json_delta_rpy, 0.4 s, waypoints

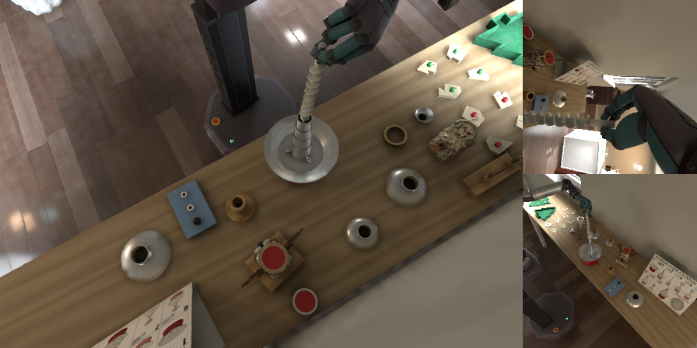R 571 -138 1358, -49 -57 -66, 68 -73 13, 5, tips 15 34 124, 24 56 126, 7 53 125, -10 43 56, -22 42 50. Base. Camera 812 -409 1776, -30 15 -94, 60 80 -7

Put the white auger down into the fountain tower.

{"arm": {"position": {"x": -12.1, "y": -5.7, "z": -138.7}, "rotation": {"roll": 1.6, "pitch": -2.2, "yaw": 0.1}, "grip": 0.00, "thumb": {"thumb_x": 4.0, "thumb_y": 13.2, "thumb_z": -4.1}, "index": {"index_x": -2.2, "index_y": -11.7, "index_z": -4.8}, "middle": {"middle_x": -0.6, "middle_y": -3.1, "middle_z": -1.7}, "ring": {"ring_x": -0.1, "ring_y": 0.2, "ring_z": -0.1}, "little": {"little_x": 0.6, "little_y": -0.4, "little_z": 0.3}}}
